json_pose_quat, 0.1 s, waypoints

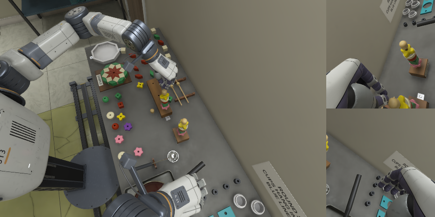R 575 -199 278, 0 0 -100, 98 20 0, 70, tips 15 5 124, 21 89 126, 4 90 126, -12 90 121, -28 92 108. L 606 170 237, 0 0 -100, -84 55 0, 0, tips 14 -40 124, 17 -50 125, 7 -45 63, -10 -43 56, -22 -42 51. Camera 536 -194 773, 7 44 -89, 98 -18 -1
{"right": {"position": [0.575, -0.199, 0.278], "rotation": [0.000, -0.632, -0.775, -0.001], "gripper": 0.070, "thumb": [0.015, 0.005, 0.124], "index": [0.021, 0.089, 0.126], "middle": [0.004, 0.090, 0.126], "ring": [-0.012, 0.090, 0.121], "little": [-0.028, 0.092, 0.108]}, "left": {"position": [0.606, 0.170, 0.237], "rotation": [0.000, 0.477, -0.879, 0.000], "gripper": 0.000, "thumb": [0.014, -0.040, 0.124], "index": [0.017, -0.050, 0.125], "middle": [0.007, -0.045, 0.063], "ring": [-0.010, -0.043, 0.056], "little": [-0.022, -0.042, 0.051]}}

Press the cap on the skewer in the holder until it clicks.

{"right": {"gripper": 0.069, "thumb": [0.015, 0.005, 0.125]}, "left": {"position": [0.605, 0.174, 0.228], "rotation": [0.021, 0.477, -0.879, 0.010], "gripper": 0.022, "thumb": [0.015, -0.021, 0.124], "index": [0.015, -0.074, 0.126], "middle": [0.007, -0.044, 0.071], "ring": [-0.010, -0.041, 0.065], "little": [-0.021, -0.039, 0.058]}}
